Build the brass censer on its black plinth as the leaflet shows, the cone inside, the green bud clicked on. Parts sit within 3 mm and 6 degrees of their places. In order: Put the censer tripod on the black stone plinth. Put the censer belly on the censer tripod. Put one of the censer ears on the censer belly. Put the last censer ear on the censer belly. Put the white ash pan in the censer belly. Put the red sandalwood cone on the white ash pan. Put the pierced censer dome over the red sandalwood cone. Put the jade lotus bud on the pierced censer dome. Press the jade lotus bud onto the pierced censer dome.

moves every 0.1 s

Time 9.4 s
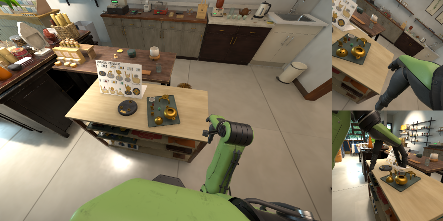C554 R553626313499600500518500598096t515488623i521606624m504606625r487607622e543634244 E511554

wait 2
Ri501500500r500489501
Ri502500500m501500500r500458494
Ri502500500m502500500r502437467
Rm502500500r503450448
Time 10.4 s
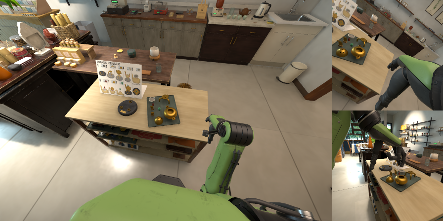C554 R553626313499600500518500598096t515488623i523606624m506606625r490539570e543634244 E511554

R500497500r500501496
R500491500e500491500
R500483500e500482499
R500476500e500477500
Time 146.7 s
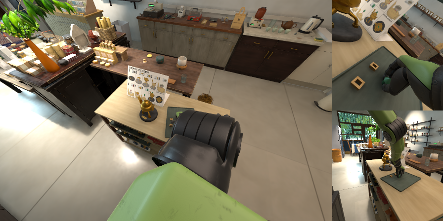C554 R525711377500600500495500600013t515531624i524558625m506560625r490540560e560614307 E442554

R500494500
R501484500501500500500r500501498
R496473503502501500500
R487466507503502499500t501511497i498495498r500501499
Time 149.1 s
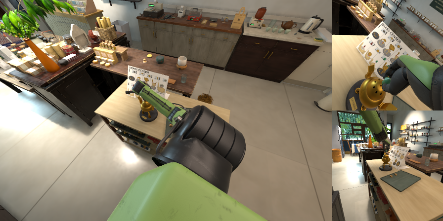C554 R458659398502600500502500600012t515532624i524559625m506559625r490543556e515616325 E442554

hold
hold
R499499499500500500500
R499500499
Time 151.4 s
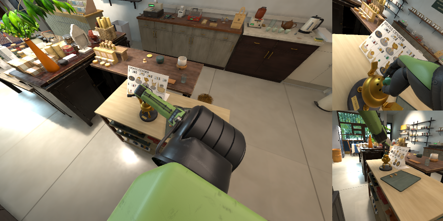C554 R458664397500600501498499600023t514526624i524564626m506565625r490542556e516618323 E442554

Rr500499506
Rm501502500r500499506
Rr500499505
R500496500500501500500r500499504
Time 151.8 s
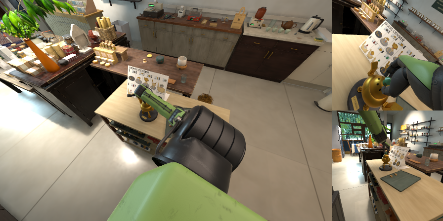C554 R458664397500600501498499600028t514525624i524568626m506569625r490541564e516618323 E442554

R500490500500502500500
R500485500500503500500
R501485500500503500500
R501489500
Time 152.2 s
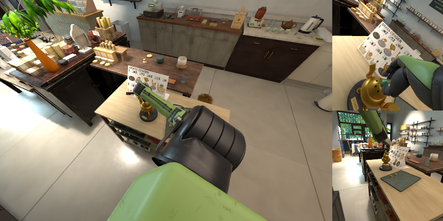C554 R458660397499600501501499600029t514525624i524568626m507569625r490540566e516617325 E442554

R501495500500501500500
hold
hold
R500500501
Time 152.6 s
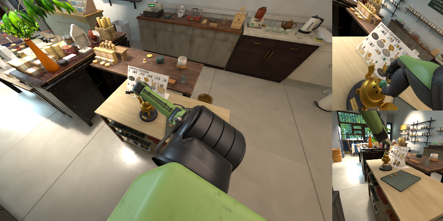C554 R458658397500600501503499600029t514525624i524568626m507569625r490540566e516617325 E442554

R501500501
hold
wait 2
Rt501504501i500495500m500495500
hold
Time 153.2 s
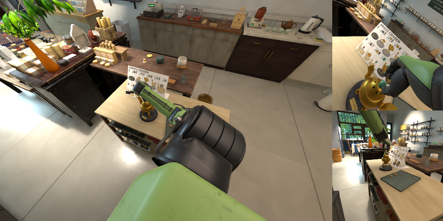C554 R458658398500600501503499600027t515526624i524567626m507568625r490540566e516616325 E442554

Rt500504500i500494500m500495500
Rt500505500i500494500m500494500
Rt500505500i500494500m500495500
Rt500504500i500494500m500494500
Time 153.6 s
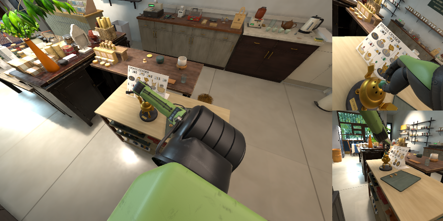C554 R458658398500600501503499600013t515532625i524559626m507560626r490540566e516616325 E442554

Rt500505500i500494500m500494500
Rt500505500i500494500m500494500
Rt500505500i500494500m500494500
Rt500506498i499496498m500497498
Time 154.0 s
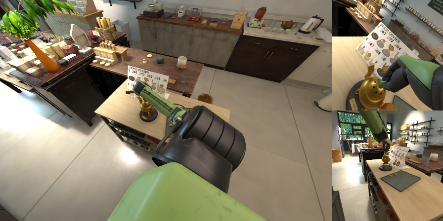C554 R458658398500600501503499600004t515535625i524553626m507555626r490540566e516616325 E442554

Rt501508497i499497498m499496497r500500499
Rt501511497i499495498m499493497r500500498
R500502500
R500503500t500508498r500500498
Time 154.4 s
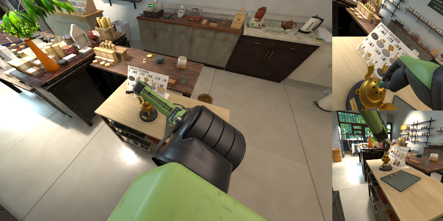C554 R458658398500600501503499600000t515538625i524550625m506553626r490540564e516616325 E442554

R500506500
R500508500i499498500
R500509500499499500500t501509497i499498499m500495498
R500511500
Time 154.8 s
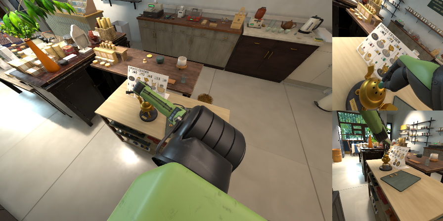C554 R458658398499600502502498600000t515537625i523549625m506553626r490540563e515616326 E442554

R500513500499499499500
R500514499
R500514499
hold
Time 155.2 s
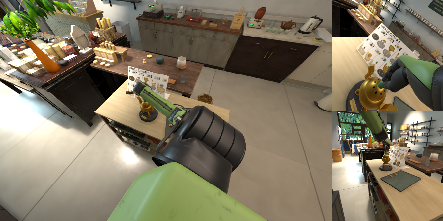C553 R458659399499600502501498600000t515537625i523549625m506553625r490540563e515617326 E442554

hold
R501507499t500506498i500501500m500499499
R501497499499502499500t500494500i502512502m500510501r500500501
R500483500499505499500t500480501i501526502m500520501r500500503
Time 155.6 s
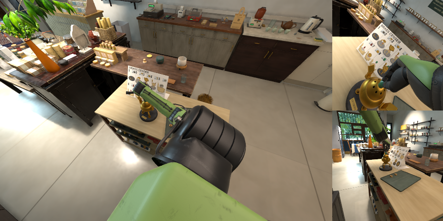C554 R458658398500600501502499600002t515537624i524552625m506555625r490540563e516617325 E442554

R499469499500506500500t500476500i501525501m500524500
R501462492500507500500i499516499m500518500
R504462484500507500500i499509498
R506468480500506500500t500497500i499505499m500504500
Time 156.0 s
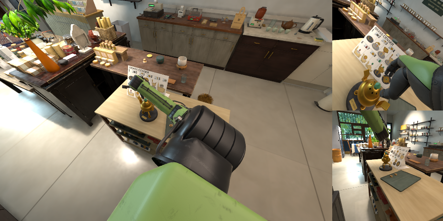C554 R459647396500600501510499599048t515515624i524576626m506579626r490540566e516614327 E442554

R506476479500504500500
R505482483500503499500
R504487487499502499500
R502493493
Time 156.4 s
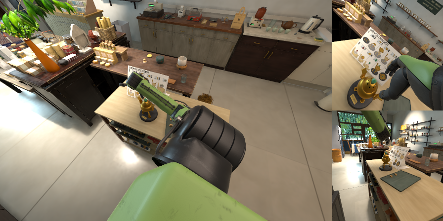C554 R461636388500600502516498599053t515513624i524580625m506581626r490540566e518614328 E442554

R500498497500501500500
hold
hold
hold
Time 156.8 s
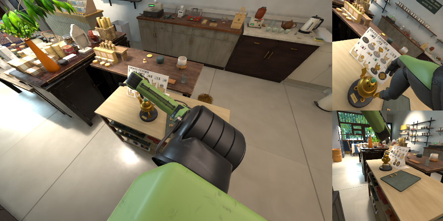C554 R461636387500600501517499599053t515513624i524580625m506581626r490540566e518614327 E442554

hold
hold
hold
hold
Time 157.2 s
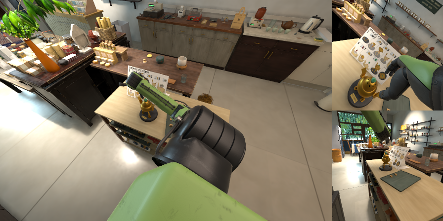C554 R461636387500600501517499599053t515513624i524580625m506581626r490540566e518614328 E442554

hold
hold
hold
hold
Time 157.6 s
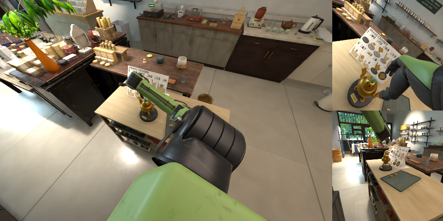C554 R461636387500600501517499599053t515513624i524580625m506581626r490540566e518614328 E442554

done
